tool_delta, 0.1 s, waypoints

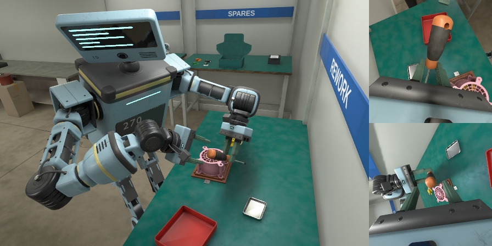R 30 468 643, 72 58 39, -37 79 -49, 60. L 125 540 697, -32 82 -47, -58 21 78, 27. Base. Camera 751, -3 49 87, 100 6 0

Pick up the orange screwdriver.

R499500500500501499500 L501500499500500500474 B489518558
